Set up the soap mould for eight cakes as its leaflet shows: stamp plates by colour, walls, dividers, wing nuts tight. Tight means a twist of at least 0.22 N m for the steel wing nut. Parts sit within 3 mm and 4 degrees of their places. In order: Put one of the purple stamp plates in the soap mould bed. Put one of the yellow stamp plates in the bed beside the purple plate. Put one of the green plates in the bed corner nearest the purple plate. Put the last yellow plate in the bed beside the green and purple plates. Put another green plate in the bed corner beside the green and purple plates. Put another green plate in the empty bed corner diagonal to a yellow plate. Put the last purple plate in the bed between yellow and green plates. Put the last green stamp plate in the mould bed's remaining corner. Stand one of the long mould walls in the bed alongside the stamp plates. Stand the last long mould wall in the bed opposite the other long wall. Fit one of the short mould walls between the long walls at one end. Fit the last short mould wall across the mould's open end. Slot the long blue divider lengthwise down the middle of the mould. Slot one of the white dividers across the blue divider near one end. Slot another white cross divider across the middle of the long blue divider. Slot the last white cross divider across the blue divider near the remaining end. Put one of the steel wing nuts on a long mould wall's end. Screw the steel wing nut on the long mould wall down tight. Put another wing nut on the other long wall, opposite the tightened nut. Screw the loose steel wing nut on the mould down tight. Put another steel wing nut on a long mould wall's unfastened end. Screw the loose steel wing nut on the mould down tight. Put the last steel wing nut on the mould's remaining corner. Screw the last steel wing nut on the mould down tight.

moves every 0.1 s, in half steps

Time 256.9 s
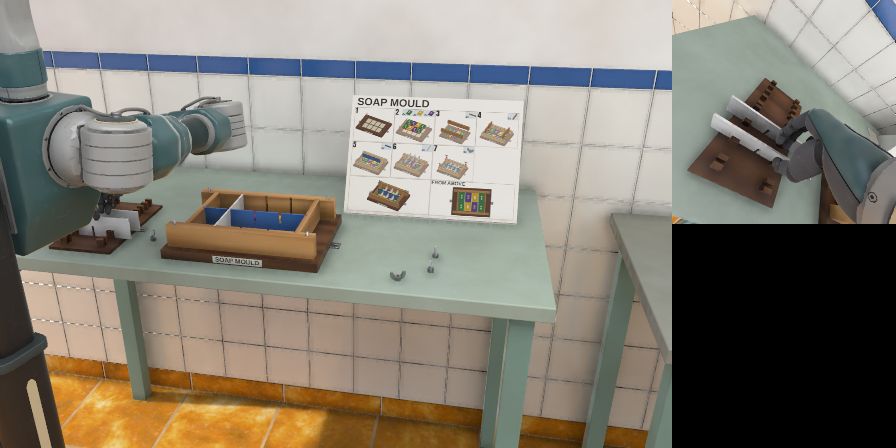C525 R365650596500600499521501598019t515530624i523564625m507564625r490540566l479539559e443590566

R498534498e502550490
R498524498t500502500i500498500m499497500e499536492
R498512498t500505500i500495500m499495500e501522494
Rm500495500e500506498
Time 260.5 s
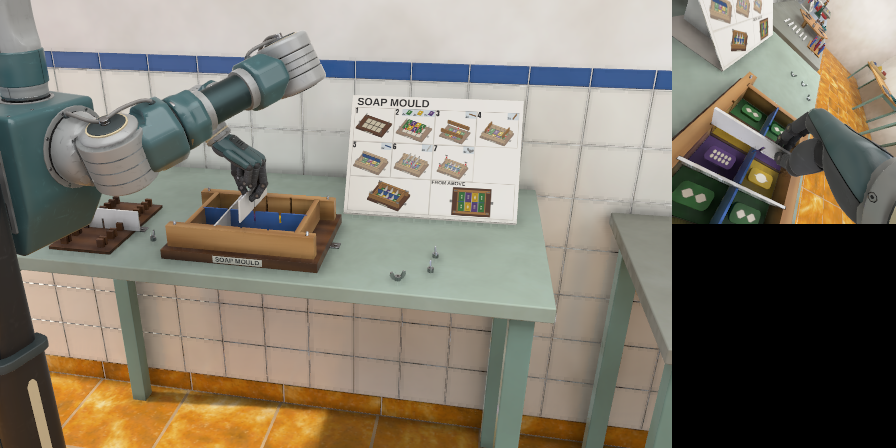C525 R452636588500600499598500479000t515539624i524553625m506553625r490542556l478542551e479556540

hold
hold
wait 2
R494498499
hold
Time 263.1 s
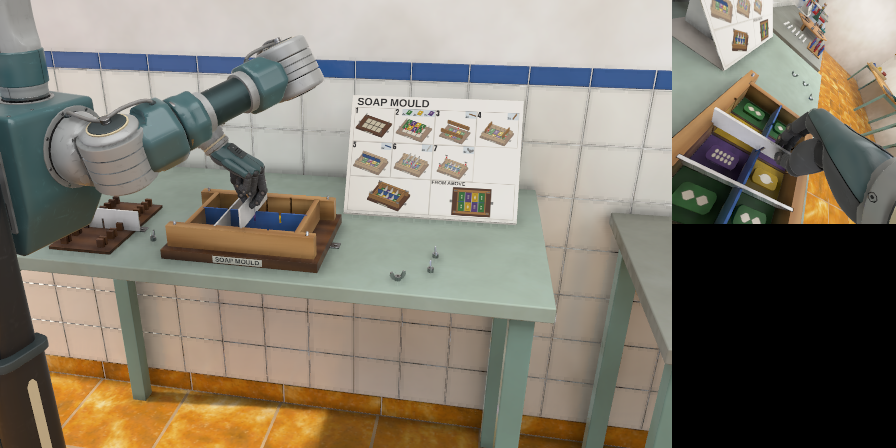C525 R452640588503600502598497479000t515539624i524553625m506553625r490542556l478542551e478558542

R496504499
R498508500
R498510500
R498510500
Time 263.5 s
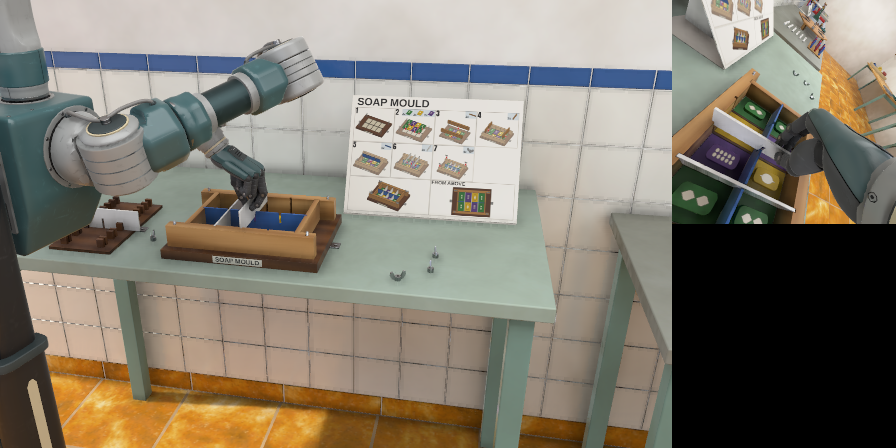C525 R452642589503600502598497479000t515539624i524553625m506553625r490542556l478542551e478559542

R498510498
R498510498
R496510497
R496510499
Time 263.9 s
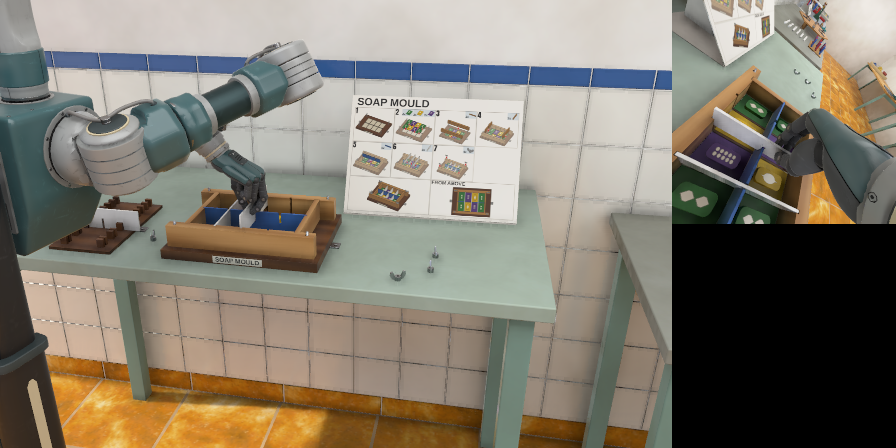C525 R452644588503600502598497479000t515539624i524553625m506553625r490542556l478542551e478560543

R498510500
R498510500
R498510500
R496510499
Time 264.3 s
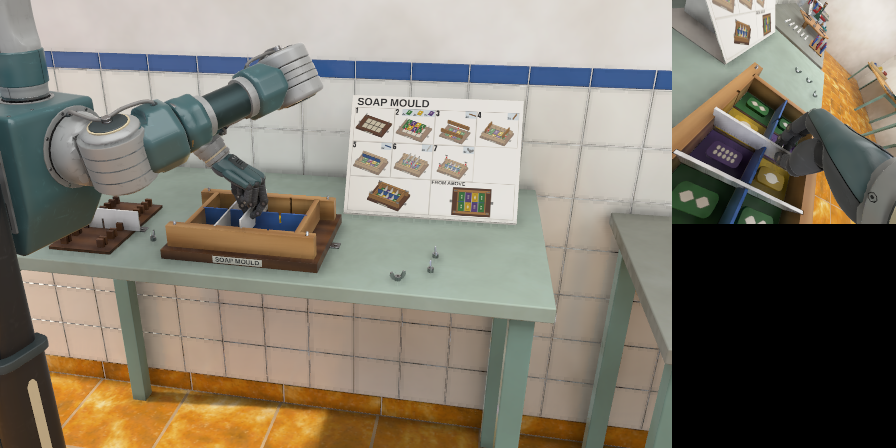C525 R452647588503600502598497479000t515539624i524553625m506553625r490542556l478542551e478562543

R496510499
R498512500
R498512500
R498510500
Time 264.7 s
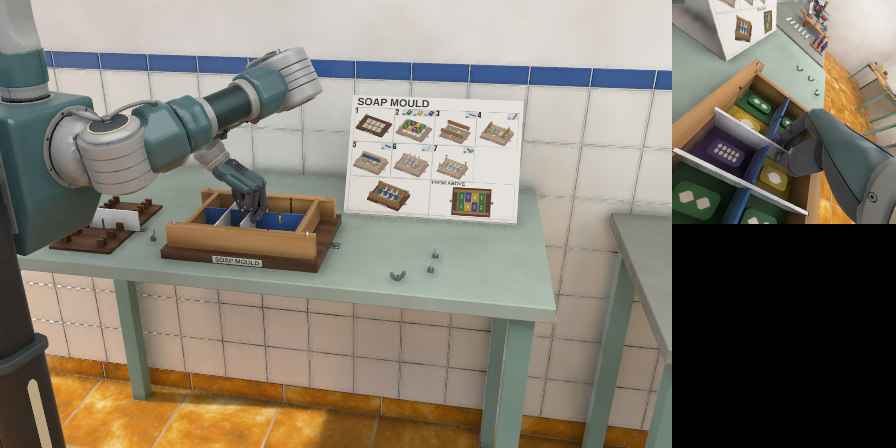C525 R452649589503600502598498479000t515539624i524553625m506553625r490542556l478542551e478563544

R498510500
R496508497
R496506497
hold
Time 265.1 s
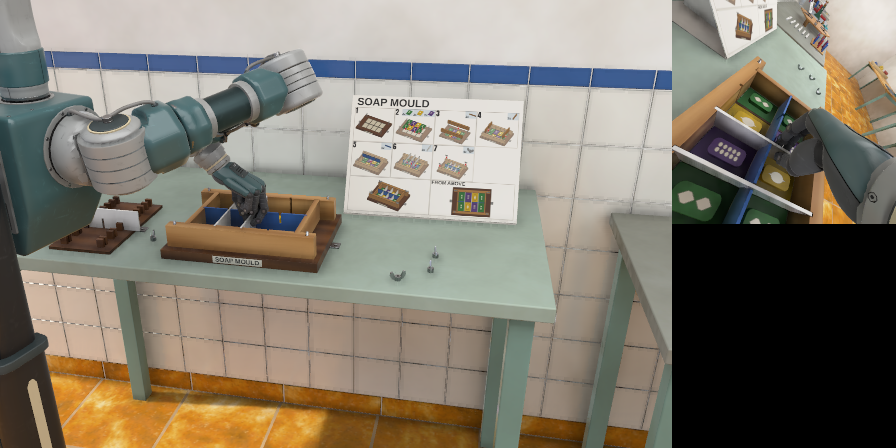C525 R452651588503600502598497479000t515539624i524553625m506553625r490542556l478542551e478564544

R498502500500502500500
R498498500500500500500i498494497m500495498r500501500
hold
hold
hold
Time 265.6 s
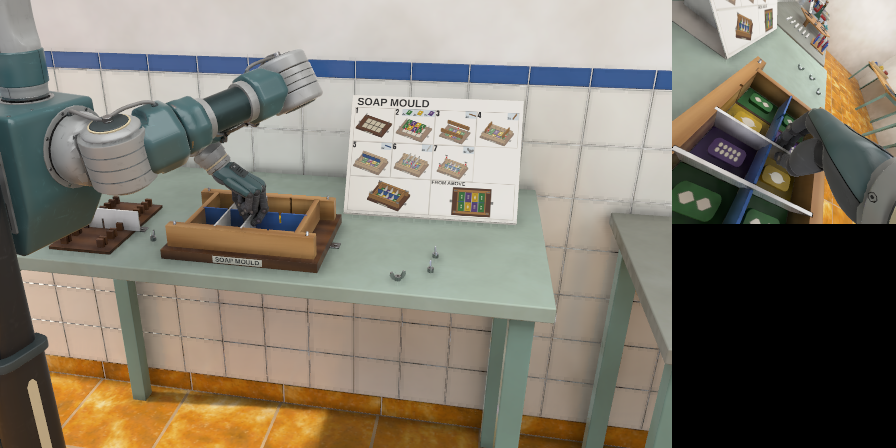C525 R452651589503600502598498479000t515539624i523553625m507553625r490543556l478542551e478564544

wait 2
R496500499t501506498i500496499m499497499
Rt500501500i500499500m500499500
Rt500499500i500501500m500501500
Rt500498500i499501500m500502500
Rt500498500i499502500
Rt500497500i500503500m500503500
Rt500497500i500504500m500503500
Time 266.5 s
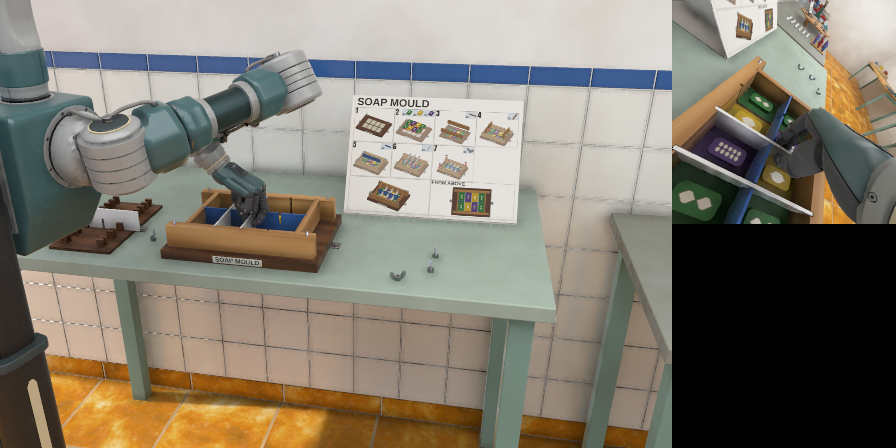C525 R452651589503600502598498479005t515536624i522556625m507556626r490543556l478542551e478564545

Rm500505500r500499502l500499502
Ri501502500r500497504l500499503
Ri501501500r500498506l501498506
R498494500t500496500i501504500m500503500r500499503l500499504
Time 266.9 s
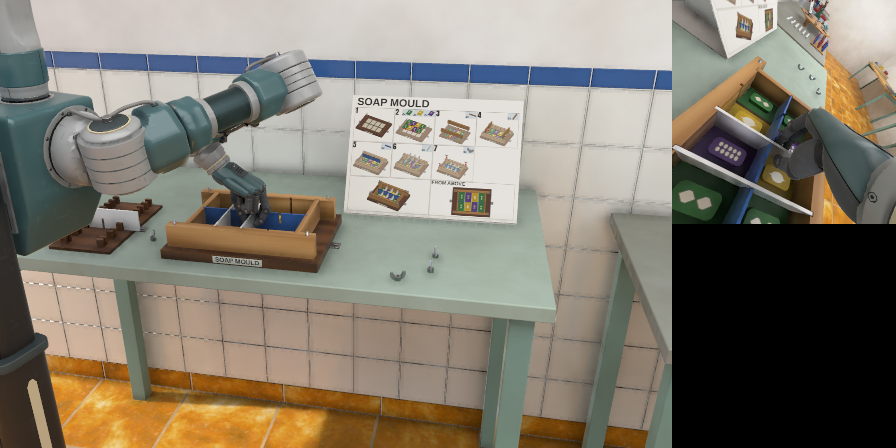C525 R452651589503600502598498479011t515534624i523559625m507561626r490540560l478540554e478564545

R498482500i500505500m500503499r500500502
R494464499t500496500r500500502l500500502
R486440500500494500500i500502500
R462434506500482500500r500500502
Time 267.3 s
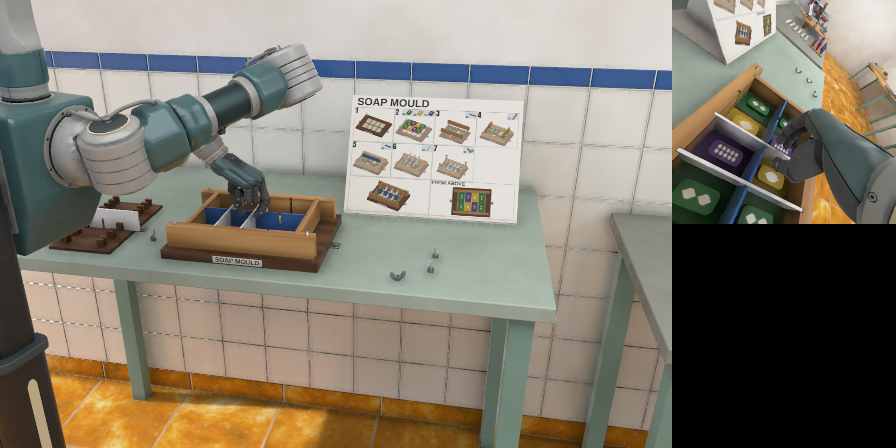C525 R451644589503600502598498481019t515530624i523564625m507564625r490540563l478540557e478560543

R424454515500462500500r500500502l501500501
R393480522498444500500r500500502
R378496526498438500500r500500502l500500501
R378500526500436502500
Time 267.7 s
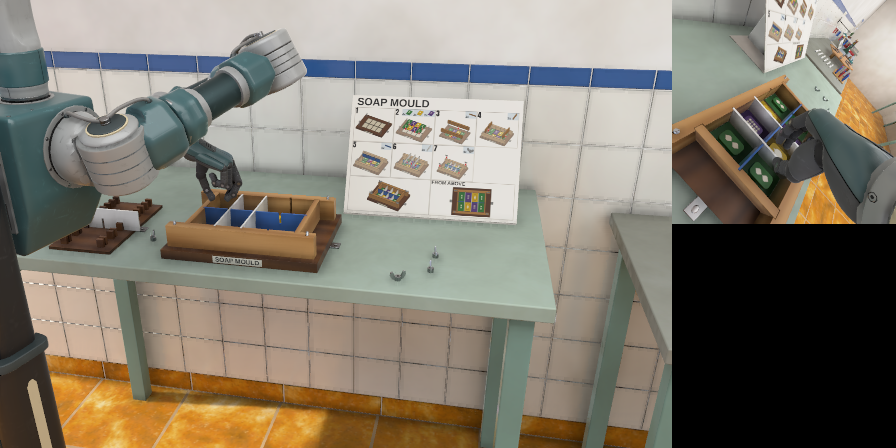C525 R432638593502600502599498516019t515529624i524564625m507564625r490540565l479540559e469556550

R378500524500436502500l500499501
R381498522500436502500
R381500522498436500500
R380500524498438500500
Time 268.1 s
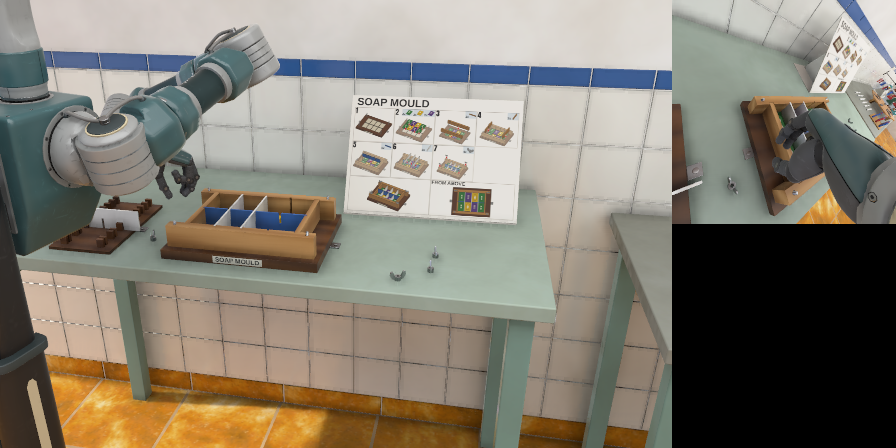C525 R407638599501600501581499559019t515529624i524564625m507564625r490540566l479539560e456555558

R378500526500438502500
R380500526500436502500e461542528
R380500524498436500500e477586529
R391506522498442500500e480604525
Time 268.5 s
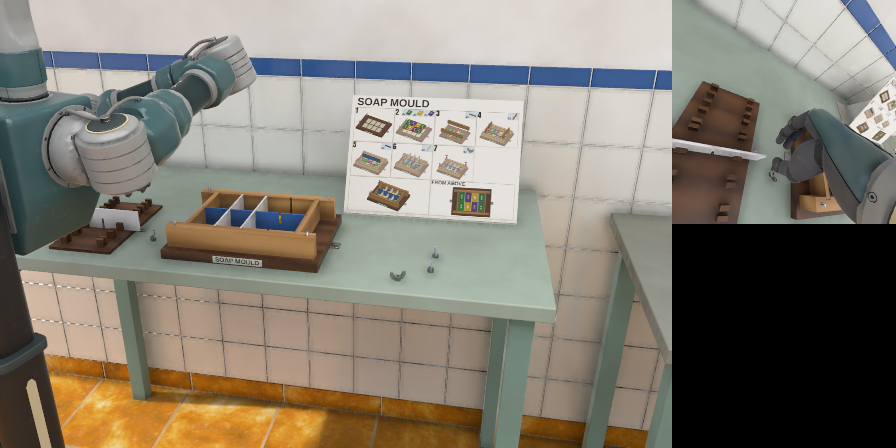C525 R381638604501600499546500589019t515529624i524564625m507564625r490540566l479539560e447564565

R411522519500452502500e479596517
R437534514502466502500
R468536507502482500500
R491526503
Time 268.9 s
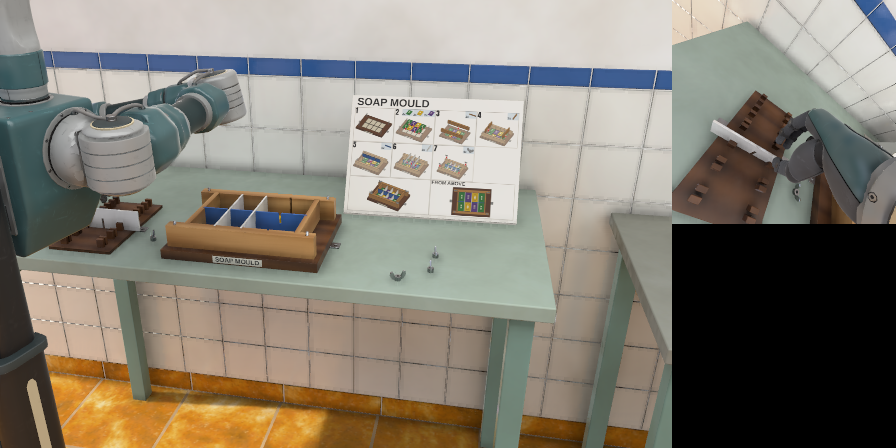C525 R367644607501600499521501598019t515529624i524564625m507564625r490540566l479539560e441577568

R500514498e511568494
R500504498
hold
hold
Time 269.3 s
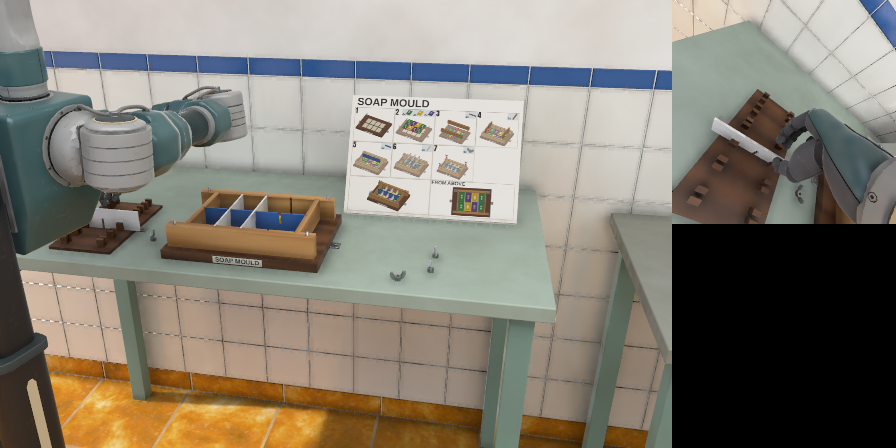C525 R367645607500600499521501598019t515529624i524564625m507564625r490540566l479539560e443585567

hold
hold
R502500498
R503500496
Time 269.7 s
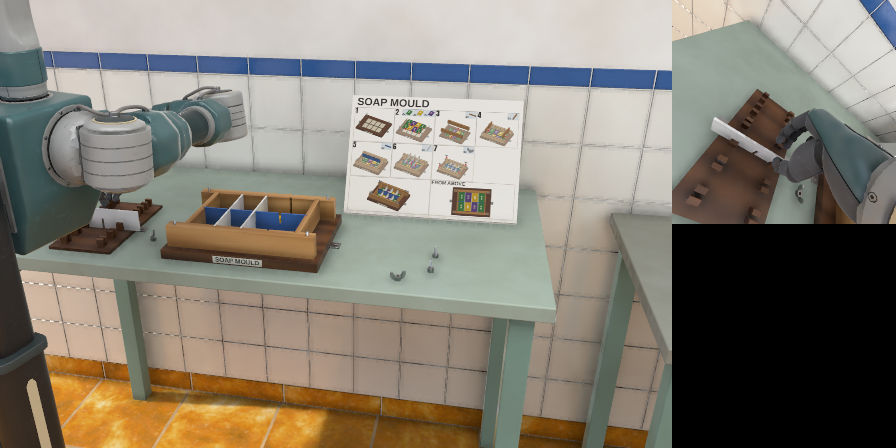C525 R367646607500600499521501598019t515529624i524564625m507564625r490540566l479539560e443585567

hold
hold
hold
R498508500e502514498
R500518500e503526496
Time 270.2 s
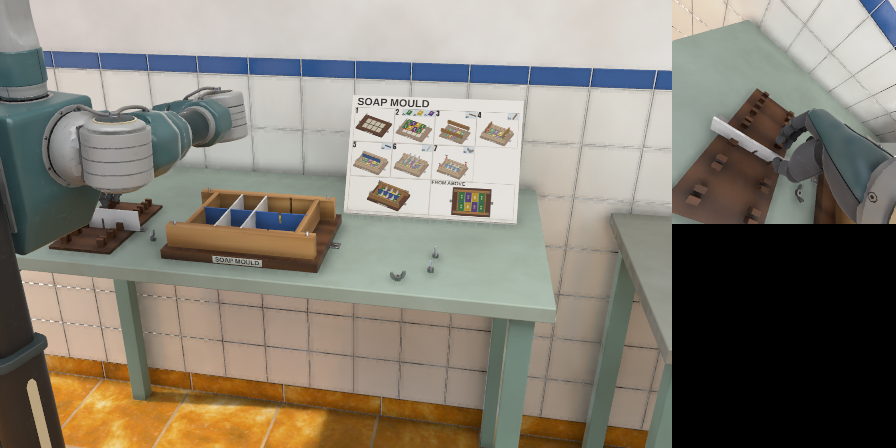C525 R367646607500600499521501598019t515529624i524564625m507564625r490540566l479539560e443586567

R500530498e503546492
R500536498e502554490
R498534498e500550490
R498524500t500502500i500497500m500498500e499536492
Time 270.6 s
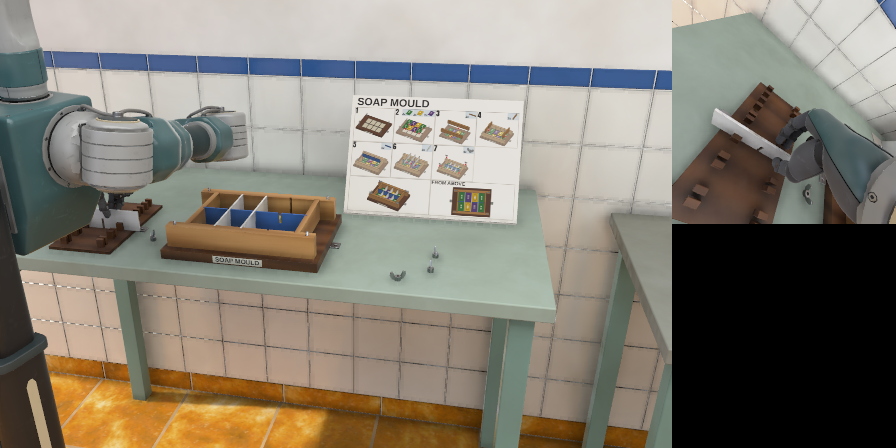C525 R367653607500600499521501598019t515529624i524564625m507564625r490540566l479539560e443596565

R498512500t500504500i500495500m500496500e499520496
Rt500504500i500495500
Rt500504500i500495500m500496500
Rt500504500i500495500m500496500
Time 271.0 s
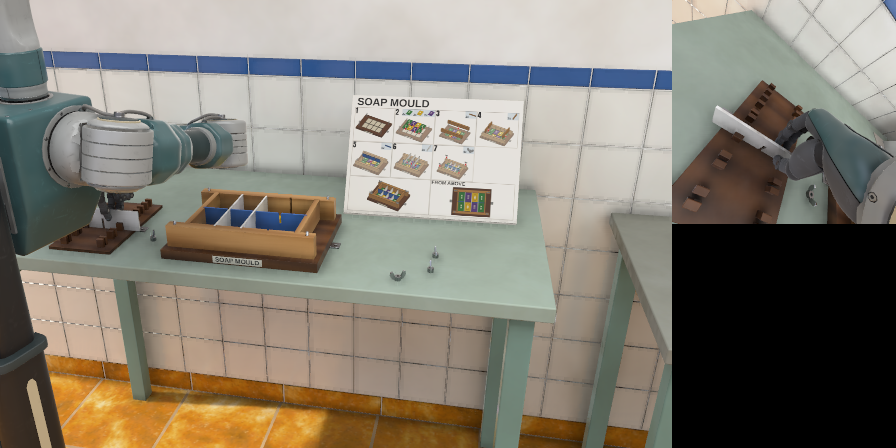C525 R367654607500600499521501598011t515533624i524559625m507560625r490540566l479539560e443599565

Rt500504500i500495500m500496500
Rt500504500i500494500m500496500
Rt500504500i500495500m500496500
Rt500504500i500499499m500496500
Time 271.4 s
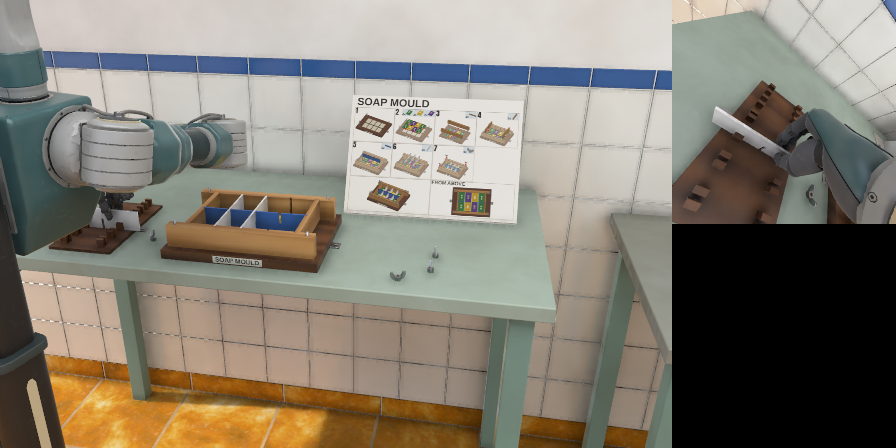C525 R367654607500600499521501598002t515537624i524554626m507555625r490540566l479539560e443599565

Rt500501500i499498499
Rt501505498i499495498m499499499r500500499
Rt501509497i499493498m499497498r500500497l501501498
R500498498t501512495i498492497m499496497
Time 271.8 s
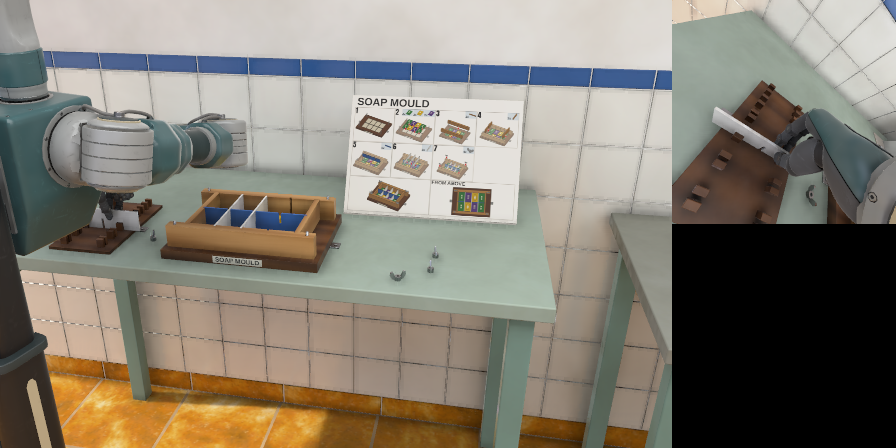C525 R367654607500600499521501598000t515538624i524553626m506554625r490540564l479539558e443598565

R500486498i498493498r500500497l501500497e503508496
R500470498t501511496r500500497l500500498e502502498
R503442496500502500500i498492498l500500498e506482503
R511418494500506500500i498492497r500500497l500500498e509464506
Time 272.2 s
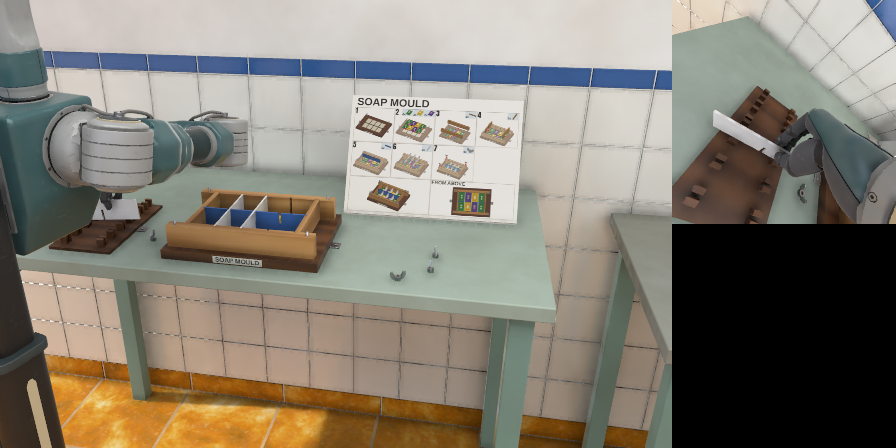C525 R368646607500600499522501598000t515538624i524552626m506554624r491540561l479540556e444598565

R537404488500518500500e524440504
R568410483500532500500r500500497l500501498e545408498
R597436478500544500500e555398487
R616466473498552500500i498494498r499501498l500501498
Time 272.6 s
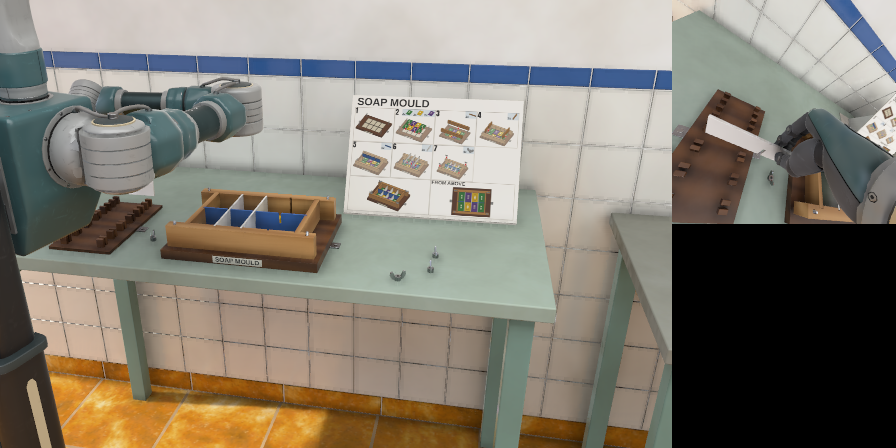C525 R384630604500600500546500589000t514538624i524552626m506554624r491540558l479540553e452581564

R627488471498558500500
R629498471498560498500e566412459
R627500471500560498500m500495498r500501499l500501498e556388455
R626496473500560498500e552400448
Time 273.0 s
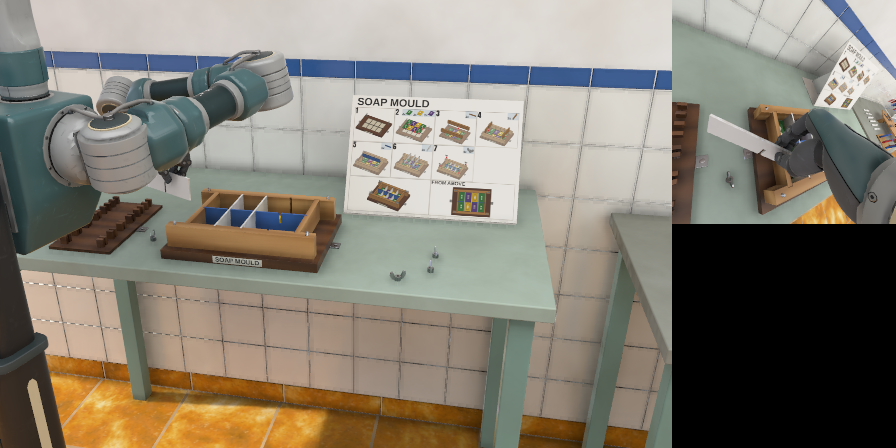C525 R411629597500600500578500562000t514539624i523552626m506554625r490541557l478541551e465566555

R627502471498560500500e554440444
R628500473498560500500r500501499e553454442
R629500471498560500500e549466441
R627500471498558498500e551480440
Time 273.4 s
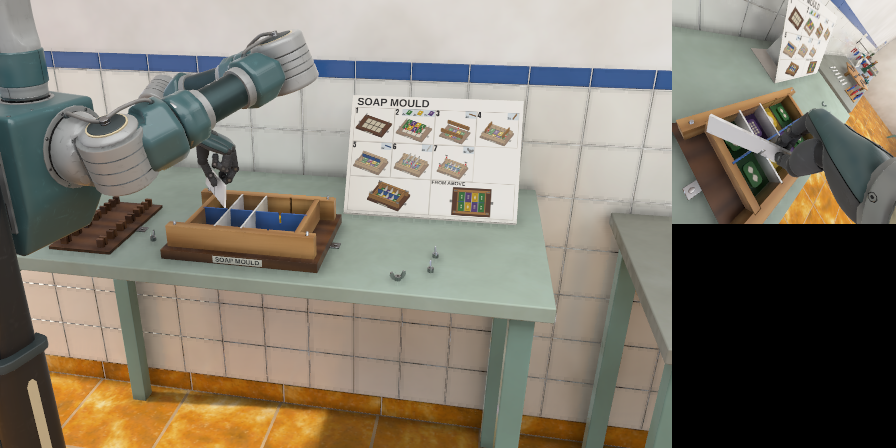C525 R438629591500600500597501524000t514538624i523552626m507554625r490542556l478542551e476555543

R626498473500558498500
R622502472500558498500
R606514475498550498500
R582526482498538500500
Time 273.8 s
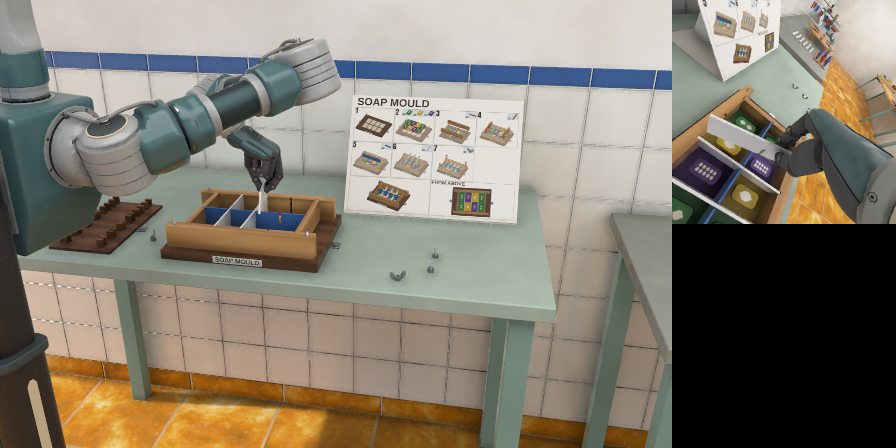C525 R462631586500600499599500486000t514539624i523552626m507554625r490542556l478542551e486557531

R546532490498522500500
R517530495500510498500
R498518498
hold
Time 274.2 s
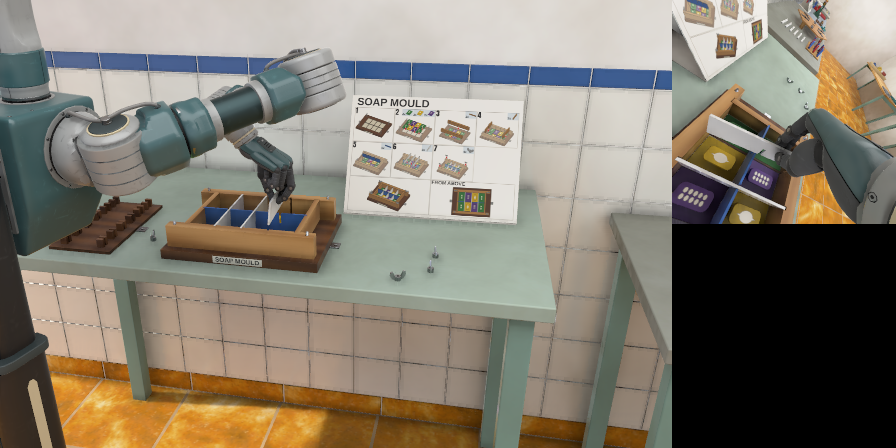C525 R467636585500600499598500479000t514538624i523552626m507554625r490542556l478542551e488560530

hold
R498498500
hold
R498494500500500498500
R496490499501504496500
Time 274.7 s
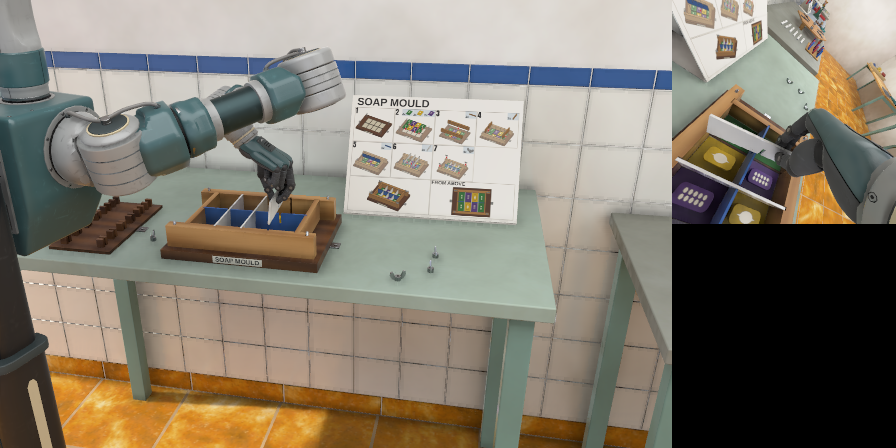C525 R467636585501600499598499478000t514538624i523552626m507554625r490542556l478542551e488560530

R494494499504508490500
R494502501504510487500
R494508501504510487500e481496525
R496506501504510489500e484492520
